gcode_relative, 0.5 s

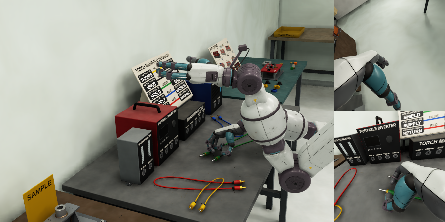R 677 18 27, 10 63 -77, 98 -18 -3, 19, tips 24 29 134, 26 83 135, 9 54 92. L 693 376 547, 95 -31 10, -31 -95 -2, 119, tips 21 14 152, 30 -130 154, 6 -130 154. Base. Camera 113 1555 881, 44 -82 -36, -89 -45 -4

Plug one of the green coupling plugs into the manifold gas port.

T1 G91 G1 X0.1 Y1.5 Z-21.7 A0.0 B0.0 C0.0 S9.9
T1 M100 (thumb) -0.6 0.4 1.8
T1 M100 (index) -0.7 5.9 2.6
T1 M100 (middle) 0.0 0.0 3.2
